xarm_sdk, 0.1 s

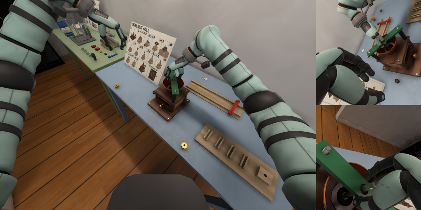R 575 -76 174, 1 0 -100, 0 100 0, 25, tips 11 20 104, 18 57 105, 3 57 105. L 594 163 322, 0 -1 -100, -17 98 -1, 29, tips 13 -19 105, 18 -60 105, 3 -60 105. Base. Head 0 43. Camera 167 0 514, 60 0 -80, 0 -100 0
right.set_servo_cartesian([575.1, -76.2, 174.5, 179.9, 0.8, 179.8])
right.set_gripper_position(262)
right.move_thumb(11.2, 19.6, 104.2)
right.move_index(17.9, 56.7, 104.8)
right.move_middle(3.1, 57.3, 104.8)
left.set_servo_cartesian([593.7, 163.0, 321.7, -179.6, -0.1, -170.0])
left.set_gripper_position(305)
left.move_thumb(12.9, -18.6, 104.8)
left.move_index(17.8, -60.3, 105.3)
left.move_middle(3.2, -59.9, 104.9)
base.move(0.0, 0.0, 0.0)
head.move(0.0, 42.9)

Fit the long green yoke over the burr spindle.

right.set_servo_cartesian([574.8, -76.6, 169.3, 180.1, 0.7, 179.8])
right.set_gripper_position(104)
right.move_thumb(12.7, 36.0, 100.2)
right.move_index(17.5, 46.9, 102.2)
right.move_middle(3.6, 51.3, 103.3)
left.set_servo_cartesian([594.1, 163.3, 321.9, -179.7, -0.1, -170.0])
left.set_gripper_position(309)
left.move_thumb(12.8, -18.7, 104.8)
left.move_index(17.8, -60.7, 105.3)
left.move_middle(3.2, -60.0, 104.9)
base.move(0.0, 0.1, 0.0)
